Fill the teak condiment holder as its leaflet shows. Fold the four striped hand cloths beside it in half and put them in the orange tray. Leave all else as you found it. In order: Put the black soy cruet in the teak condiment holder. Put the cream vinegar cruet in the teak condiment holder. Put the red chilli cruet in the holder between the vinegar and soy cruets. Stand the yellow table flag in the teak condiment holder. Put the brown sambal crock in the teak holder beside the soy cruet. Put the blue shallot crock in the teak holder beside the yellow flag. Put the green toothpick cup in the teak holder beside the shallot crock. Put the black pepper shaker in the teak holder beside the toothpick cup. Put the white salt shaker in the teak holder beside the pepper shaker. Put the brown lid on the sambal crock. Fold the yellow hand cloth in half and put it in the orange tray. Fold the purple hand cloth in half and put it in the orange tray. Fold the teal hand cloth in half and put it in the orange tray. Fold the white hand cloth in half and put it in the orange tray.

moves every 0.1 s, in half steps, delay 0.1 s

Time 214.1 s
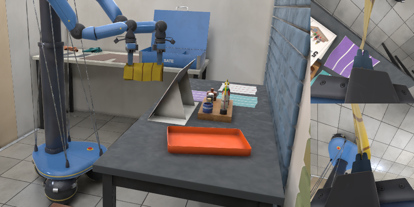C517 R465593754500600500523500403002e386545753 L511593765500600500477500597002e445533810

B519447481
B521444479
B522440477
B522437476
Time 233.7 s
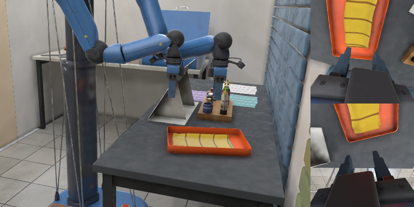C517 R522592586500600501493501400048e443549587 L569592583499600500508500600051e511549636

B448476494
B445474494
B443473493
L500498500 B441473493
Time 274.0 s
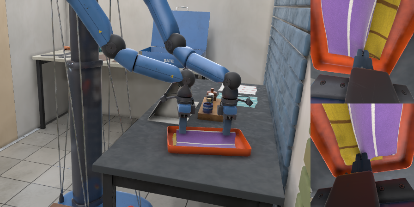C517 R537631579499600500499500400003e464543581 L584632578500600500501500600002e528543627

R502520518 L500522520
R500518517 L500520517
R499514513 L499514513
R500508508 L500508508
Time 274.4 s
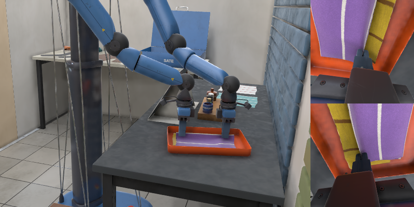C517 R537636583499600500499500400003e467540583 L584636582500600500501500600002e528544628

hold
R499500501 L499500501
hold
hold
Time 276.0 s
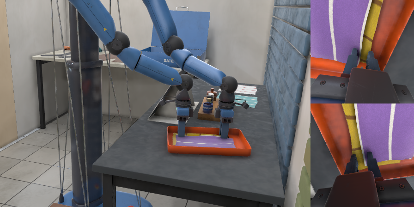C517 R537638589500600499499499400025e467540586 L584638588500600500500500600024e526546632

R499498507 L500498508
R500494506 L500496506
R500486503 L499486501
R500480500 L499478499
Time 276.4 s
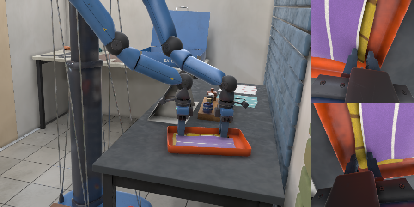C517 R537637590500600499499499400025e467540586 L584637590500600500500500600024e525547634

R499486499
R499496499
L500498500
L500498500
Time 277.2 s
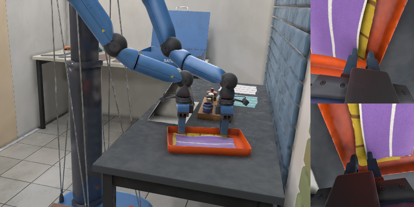C517 R537634590500600499499499400025e465542586 L584634590500600500500500600024e523548635

R497442489 L500440489
R498430484501502499503 L501426482500502500503
R504424479501502496500 L505422472500502497500
R508424472500502494506 L508426466500502494507
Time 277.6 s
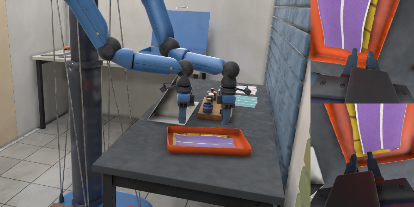C517 R537620587501600500499500400025e459545585 L584619587501600500502500600025e521549635

R508428466498504493500 L512428462500504492500
R509428465498504490508 L514428460500504492503
R509428465498504490500 L512428459500504492500
R509428465500504492504 L512428459500504492504
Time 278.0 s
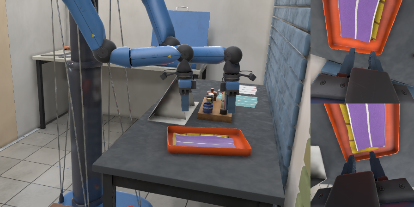C517 R539604580508600499496500400034e455548583 L587603578507600499504500600034e522547632

R509428465500504492500 L511428457498504490500
R509428465498504490503 L512430459498502490503
R511428463498504490500 L512430459500502492500
R512426464500504492504 L512428459500504492504
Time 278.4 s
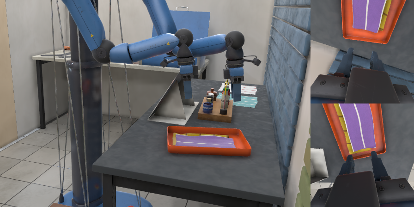C517 R541587572516599498493500400041e454548580 L589587569514599499507500600041e525544626

R511428466500504492500 L512428459500504492500
R509428465498504490504 L512428459500504492504
R509426465498504490500 L512428459500504492500
R508430466500502492500 L511432460500504492500
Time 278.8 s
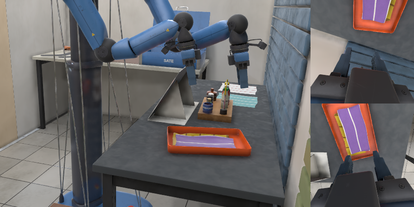C517 R544571564523597497490500401049e457546577 L592571559521598498510500600049e528539618

R507448473498502493500 L507448470498502493500
R504468484499502496500 L504468482499502496500
R501486493 L504484493
hold
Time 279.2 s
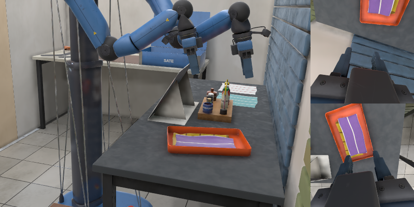C517 R545561559527596497489500401049e461544574 L594561553525597497512500599049e531534612

hold
L499500501
hold
B499501500
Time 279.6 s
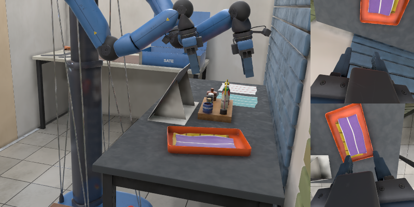C517 R545561559527596497489500401049e461544574 L594561554525597497512500599049e531534612

B497504500
B495507500
B493509500
B490511500
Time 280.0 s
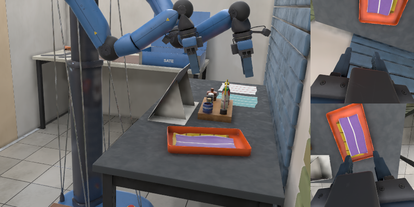C517 R545561561527596497489500401049e461544576 L594561555525597497512500599049e531534614

B488514500
B486517500
B485519500
B483521500
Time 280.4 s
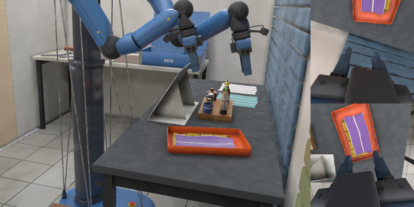C517 R546561570527596497489500401049e462544584 L595561564525597497512500599049e532534622

B481523500
B479525500
B478527500
R499498504 B476529500
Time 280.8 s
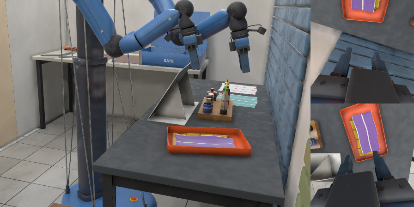C517 R548561583527596497489500401049e463544597 L597561578525597497512500599049e533534635

B475531500
B473533500
B472535500
B470536500
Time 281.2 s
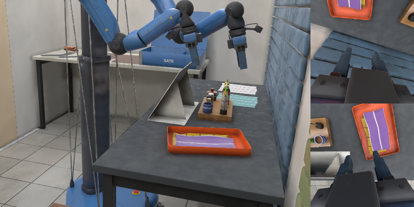C517 R550561602527596497489500401049e465544615 L598561596525597497512500599049e535534652

B470537500
B469538500
B468539500
B467540500
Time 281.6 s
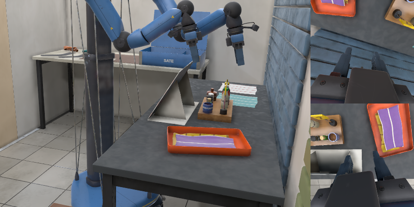C517 R552561623527596497489500401049e468544636 L601561618525597497512500599049e538534674

B466541500
B466542500
B466542500
B466542500
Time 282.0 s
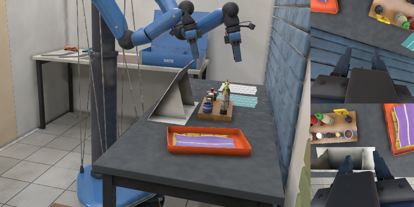C517 R555561647527596497489500401049e471544660 L604561642525597497512500599049e540534697

B466542500
R499500499501500499500 B465542500
B466542500
B466542500
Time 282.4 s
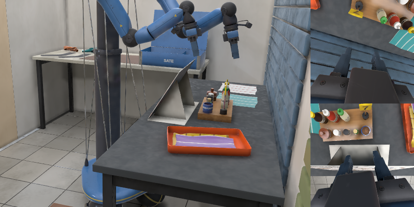C517 R558561671527596497489500401049e473544684 L606561666525597497512500599049e543534722

B466541500
B467540500
B468539500
B469538500
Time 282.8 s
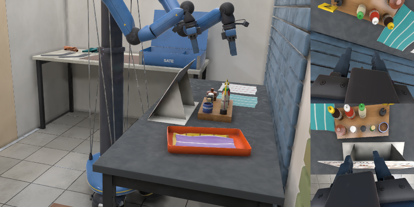C517 R560561695528596497489500401049e476544707 L609561690525597497512500599049e546534745

B469537500
B470536500
B472535500
B473533500
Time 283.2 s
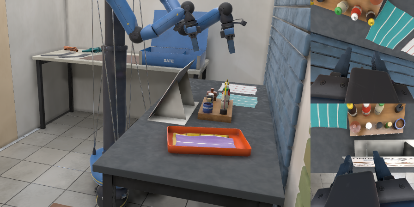C517 R563561716528596497489500401049e478544729 L611561711525597497512500599049e548534767

B474532500
R501500499 B476530500
B478528500
B479525500
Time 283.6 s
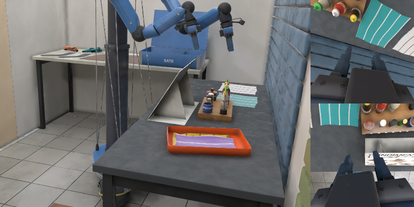C517 R565561734528596497489500401049e480544747 L614561729525597497512500599049e551534785

B481523500
B483521500
B485519500
B486517500
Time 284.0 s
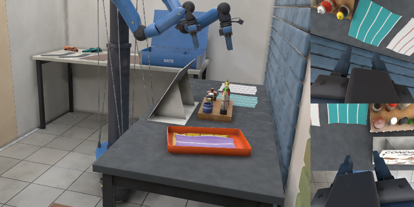C517 R567561747528596497489500401049e482544761 L615561742525597497512500599049e552534799

B488514500
B490511500
B493509500
B495507500
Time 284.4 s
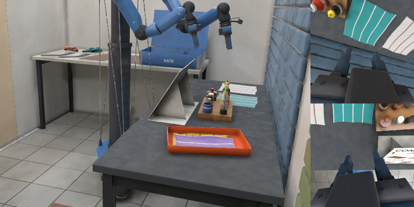C517 R567561755528596497489500401049e483544769 L616561750525597497512500599049e553534807

B497504500
hold
hold
hold
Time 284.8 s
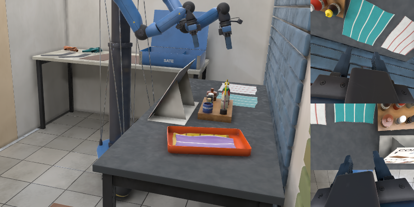C517 R568561756528596497489500401049e483544772 L616561751525597497512500599049e553534810

hold
hold
hold
hold
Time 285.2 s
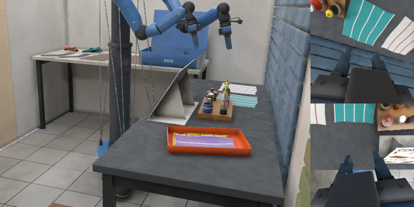C517 R568561756528596497489500401049e483544771 L616561751525597497512500599049e553534809

B503501499
B509504496
B516507494
B521509492
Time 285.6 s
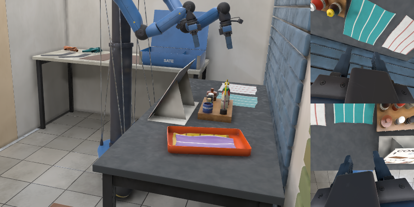C517 R569560755528596497488500401049e484544771 L617560749525597496513500599049e555534808

B525510491
B528511490
B529512490
B528512490
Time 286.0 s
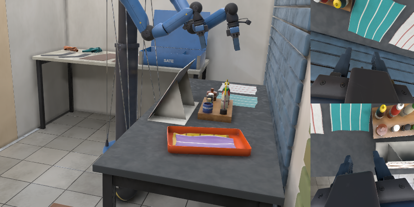C517 R579561746527596496485500401049e493544765 L627561739525597496515500599049e565534801

B525511490
B522509491
B517507493
B512505496
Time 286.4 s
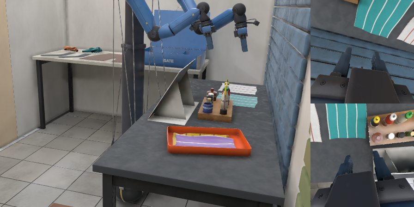C517 R587561738527596495482500402049e503544759 L635561730524597495518500598049e575534793

hold
hold
hold
hold
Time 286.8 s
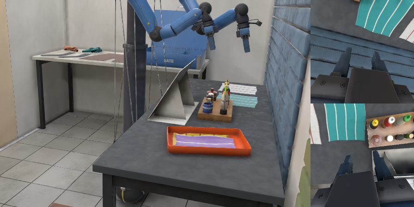C517 R589561737527596495482500402049e505544758 L637561728524597495519500598049e578534791

hold
hold
hold
hold
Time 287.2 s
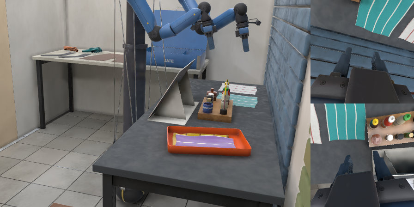C517 R588561737527596495482500402049e505544758 L636561728525597495519500598049e578534791

hold
hold
R505512510 L505510507
R517528517500502497500 L515528513500502500500
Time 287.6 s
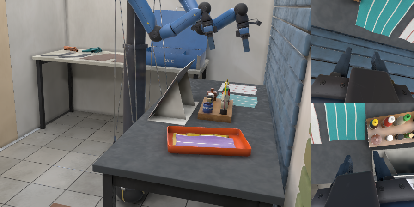C517 R589561737527596495482500402049e505544758 L637561728525597495519500598049e578534791

R526542525500504497500 L526544519500504500500
R532550530498506496500 L530552523500506503500
R534554534498506496500 L532554524500506503500
R534554534498504496500 L529554525500504500500
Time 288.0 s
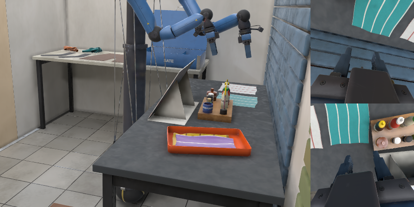C517 R595571743529595494478500402049e505545761 L642571733523597495522500598049e579535794

R531552531498504496500 L529554525500504500500
R531552531500506494500 L530552523500506500500
R533554533500506494500 L530552523500506500500
R533554533498504496500 L530554523500504500500
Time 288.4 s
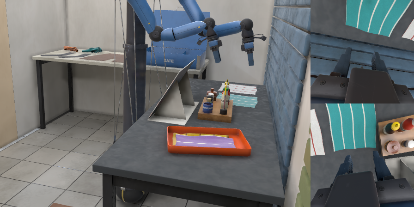C517 R602583750532594492474500403049e506544764 L649584738523597494526500597049e581537798

R532554530498504496500 L529556522500504500500
R529556527498506496500 L524558521499506502500
R523560525500506497500 L520560517500506503500
R518562523500504497500 L514560512502506501500
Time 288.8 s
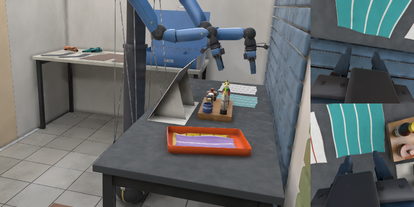C517 R609596756534593489471499404049e509543767 L655597743521598493529500596049e584537801

R513564519500504497500 L509562508500506500500
R508564515500506497500 L505562507500504500500
R505548510500504497500 L505546504500504500500
R504528508500502497500 L503528503
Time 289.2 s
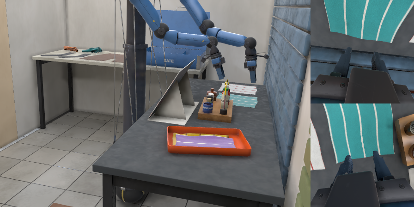C517 R612611760535593487467500406049e513540769 L657611744520598493533500594049e587534800

R502512504 L499512502
R499502502 L499502502500500500500
hold
L500498500
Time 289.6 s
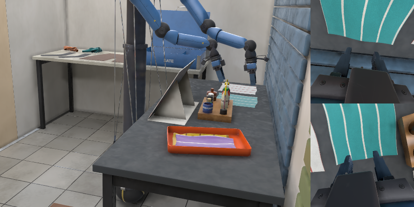C517 R612613761536593487466500406049e514539770 L657613745520598493534500594049e588533799

hold
hold
R501500498 L501498498
L501498498
hold
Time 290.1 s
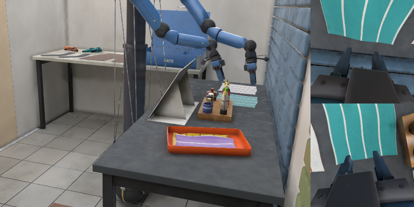C517 R612613761536593487466500406049e514539770 L658613744520598493534500594049e588533799

R500500500
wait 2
R500502500 L500504500
R500514500e500514500 L500514500e501514498
R500528500e500532500 L500528500e500532500
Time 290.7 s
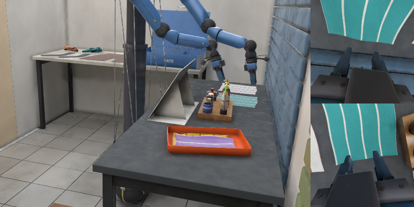C517 R612614761536593487466500406049e514539770 L658614744520598493534500594049e589532799

R500542500e502540501 L499544502e501540498
R500552500e506536500 L500552500e505534497
R500546500e503536500 L500546500e504534498
R500536500e500538500 L500538500e500538500
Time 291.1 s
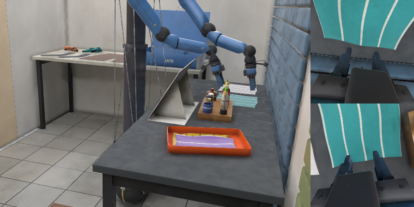C517 R612623761536593487466500406049e515546770 L658623744520598493534500594049e589539798

R499534502e500538500 L500534500e500540500
R499536502e500538500 L499536502e500538500
R500534500e500538500 L500534500e500538500
R500536500e500538500 L500536500e500540500
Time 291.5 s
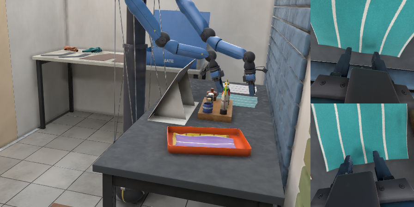C517 R612631761536593487466500406049e515555770 L658631744520598493534500594049e589548798

R500534500e500540500 L500534500e499542502
R500524500e497542500 L500524500e496546505
R500510500e497524500 Le497526503
Re500506500 L497500500
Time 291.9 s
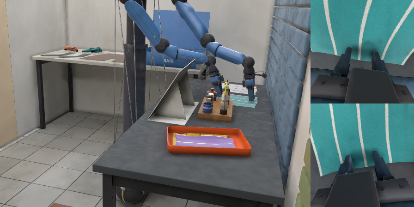C517 R613639761536593487466500406049e514564770 L658639744520598493534500594049e589557799

hold
hold
hold
hold
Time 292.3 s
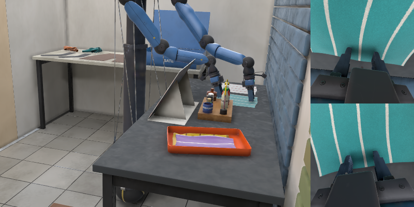C517 R612639761536593487466500406049e514564770 L658639744520598493534500594049e588558799

R501506498 L503506500
R503510500 L503510500
R503508500 L501508498
R503508500 L500508500
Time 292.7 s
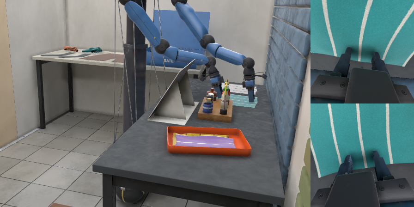C517 R613640761536593487466500406049e515564769 L658640744520598493534500594049e589557798

hold
R501506498 L503506500
L503508500
hold
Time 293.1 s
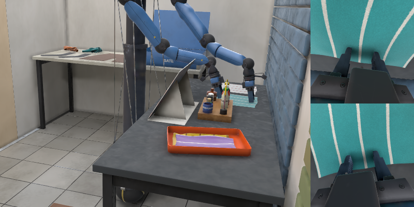C517 R613640761536593487466500406049e516563769 L658640744520598493534500594049e590556798

hold
R503508500500500500496 L502506501500500500496
hold
hold
R501506498 L503508500
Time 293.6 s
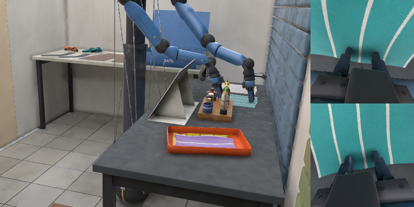C517 R613640761536593487466500406049e516563769 L658640744520598493534500594049e590556798

hold
hold
R501508498500502500495 L502508501500500500495
hold
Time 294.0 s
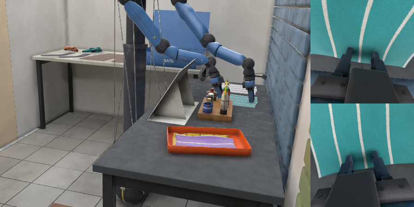C517 R613640761536592487466500406046e515563769 L658640744520598493534500594046e590556798

R500506500500500500495 L502508501500500500495
hold
R500508500500500503495 L500508500500500500494
hold
